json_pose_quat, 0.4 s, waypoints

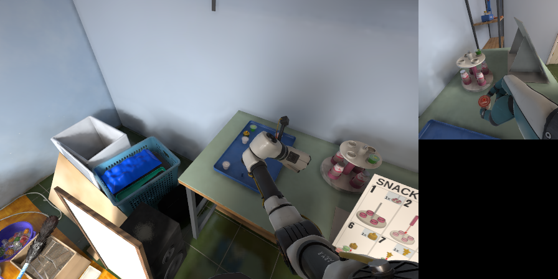R 446 -554 126, 38 -59 -71, -84 -54 0, 12, tips 15 27 124, 16 64 125, 7 44 64, -10 41 57, -22 42 52. Base. Head -20 43. Camera 83 -42 731, 67 -25 -70, -34 -94 0
{"arm": {"position": [0.446, -0.554, 0.126], "rotation": [0.183, 0.810, -0.444, 0.336], "gripper": 0.012, "thumb": [0.015, 0.027, 0.124], "index": [0.016, 0.064, 0.125], "middle": [0.007, 0.044, 0.064], "ring": [-0.010, 0.041, 0.057], "little": [-0.022, 0.042, 0.052]}, "base": [0.000, 0.000, 0.000], "head": [-0.352, 0.752]}

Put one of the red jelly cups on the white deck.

{"arm": {"position": [0.410, -0.634, 0.168], "rotation": [0.205, 0.775, -0.504, 0.321], "gripper": 0.000, "thumb": [0.016, 0.037, 0.122], "index": [0.017, 0.055, 0.122], "middle": [0.007, 0.045, 0.063], "ring": [-0.010, 0.041, 0.056], "little": [-0.021, 0.042, 0.051]}}
